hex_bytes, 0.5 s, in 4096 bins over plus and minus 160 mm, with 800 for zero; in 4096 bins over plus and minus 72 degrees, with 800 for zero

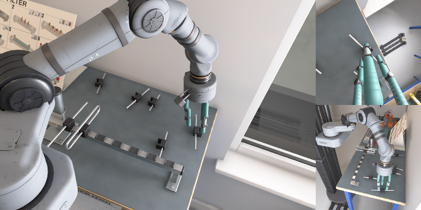R 221 678 635, 18 98 -2, 98 -19 -11, 50. Base. Camera 1586, 8 69 72, 99 -11 0

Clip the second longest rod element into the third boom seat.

8077AC9997F98087F89B6800800800
